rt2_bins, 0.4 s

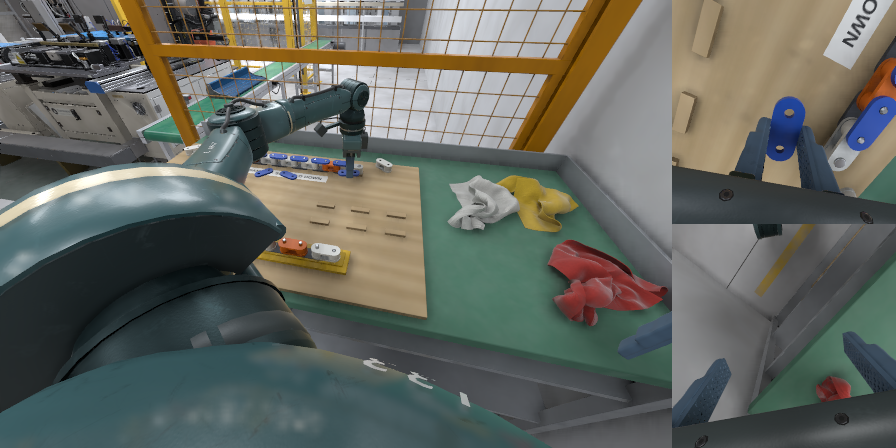R 394 -134 178, 0 0 -100, 0 100 0, 110. L 517 519 74, 0 1 -100, 64 77 1, 27. Base. Head 50 44. Camera 82 63 458, 46 55 -70, 77 -64 0

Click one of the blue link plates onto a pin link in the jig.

0 128 128 128 128 128 128 0 51 104 141 128 128 113 255 128 128 128 128 128
